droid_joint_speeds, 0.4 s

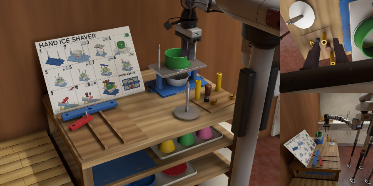R joints 61 101 -76 115 -75 97 -36, 668 -13 210, 1 0 -100, 100 4 1, 30. Torso joints 580. Camera -430 697 740, 80 -36 -47, -43 -90 -2

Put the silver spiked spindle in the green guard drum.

[0.06, 0.01, 0.06, 0.61, 0.08, -0.13, 0.54, 0.73, -0.001]
